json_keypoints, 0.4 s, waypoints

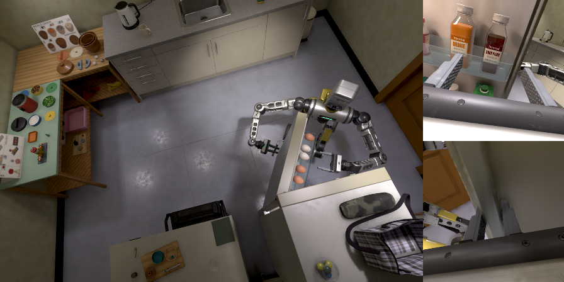R 421 -269 83, -2 99 -14, 100 2 0, 25. L 485 -3 322, 11 -99 3, -99 -11 0, 94. Base. Camera 1038 -346 1795, -29 -24 -93, -36 92 -13
{"right": {"points": [423.9, -387.8, 100.6, 398.6, -269.6, 83.4, 443.5, -268.5, 83.4]}, "left": {"points": [471.9, 116.7, 318.0, 427.8, -8.6, 321.6, 541.2, 3.4, 322.1]}, "base": [0.0, 0.0, 0.000]}

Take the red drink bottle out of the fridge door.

{"right": {"points": [420.9, -387.2, 101.8, 405.7, -269.3, 82.8, 425.8, -268.4, 82.9]}, "left": {"points": [487.4, 71.2, 335.4, 433.2, -50.1, 335.6, 547.2, -47.4, 336.1]}, "base": [0.1, 0.0, 0.000]}
